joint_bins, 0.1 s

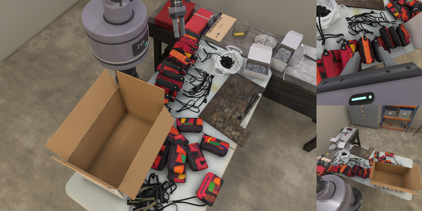R joints -60 43 132 124 -45 137, 304 171 203, 43 -43 -80, -8 -89 44, 56. Torso joints 235. Camera 749 -745 1127, -28 43 -86, 85 53 -1

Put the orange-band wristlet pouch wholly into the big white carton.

128 128 128 128 128 128 130 121
